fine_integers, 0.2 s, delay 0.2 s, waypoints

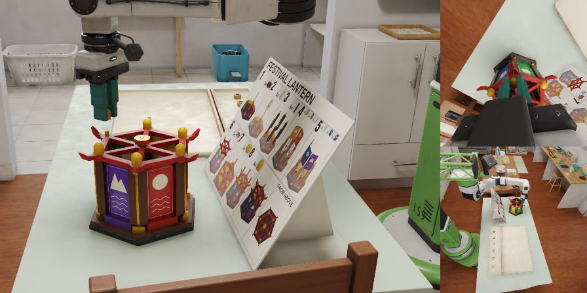R 833 221 202, 0 0 -100, -61 -79 0, 17. Base. Camera 773 1231 557, -15 -91 -39, -99 15 2
83282,22110,20233,29733,-10112,29,1696,0,0,0

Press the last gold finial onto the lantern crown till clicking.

83225,22072,20278,29757,-10086,37,0,-4,-88,-2
